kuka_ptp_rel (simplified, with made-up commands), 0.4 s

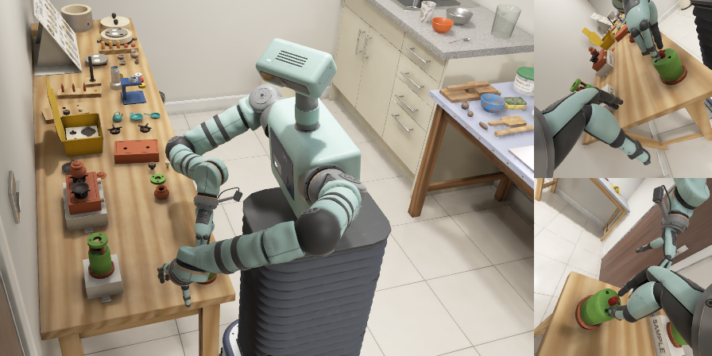R joints 68 18 -59 118 72 -97 68, 352 121 95, 3 5 -100, 48 87 5, 12, tips 13 22 105, 13 57 106, 5 36 62. L joints -60 136 50 105 161 -38 -54, 451 252 104, -1 0 -100, -37 93 0, 81, tips 13 10 103, 18 -89 104, 3 -90 105. Torso joints 233. Base. Camera 606 1218 1164, -28 -76 -59, -95 31 7

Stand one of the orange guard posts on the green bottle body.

R: PTP_REL {A1 0.47, A2 8.76, A3 6.11, A4 3.34, A5 7.74, A6 -2.20, A7 -0.34}
L: PTP_REL {A1 0.13, A2 0.01, A3 -0.04, A4 0.05, A5 -0.06, A6 0.00, A7 0.13}
